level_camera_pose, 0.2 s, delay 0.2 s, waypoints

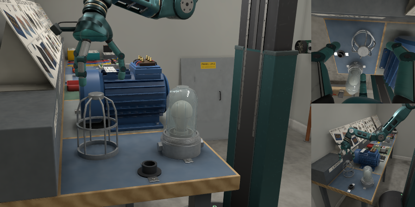R -159 168 867, -1 100 0, 23 0 97, 125, tips 0 -71 153, 62 36 153, -61 35 153. Base. Camera 387, 0 27 96, 100 -2 0
R460542467499600500523500597125t500500500i500500500m500500500 B500500500

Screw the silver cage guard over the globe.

R461546467499600500523500597126t500499500i500501500m499500500
